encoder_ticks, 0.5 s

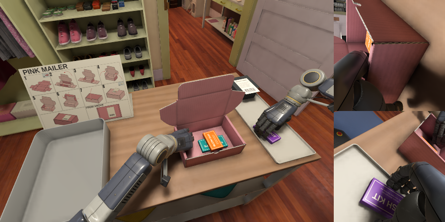R joints 58 78 -89 69 115 -92 -94, 455 -292 28, -5 -1 -100, -27 96 0, 62, tips 15 8 124, 21 85 125, 4 85 125, -13 85 121, -27 88 110. L joints 60 57 -92 112 57 -52 -55, 484 104 26, 61 6 -79, 0 100 8, 40, tips 15 -19 124, 21 -74 125, 4 -74 125, -12 -75 122, -28 -77 109. Torso joints 509. Base. Camera 154 183 584, 68 -8 -73, -18 -98 -5
2712,2939,1035,2835,3361,997,978,62,15,8,124,21,85,125,4,85,125,-13,85,121,-27,88,110,2732,2694,1000,3318,2700,1452,1420,40,15,-19,124,21,-74,125,4,-74,125,-12,-75,122,-28,-77,109,509,0,0,2048

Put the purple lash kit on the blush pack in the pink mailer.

2712,2929,1031,2847,3354,1009,987,62,15,9,124,21,85,125,4,86,125,-13,85,121,-27,88,110,2732,2694,1000,3318,2700,1452,1421,40,16,-19,124,21,-74,125,4,-74,125,-12,-75,122,-28,-78,109,509,0,0,2048
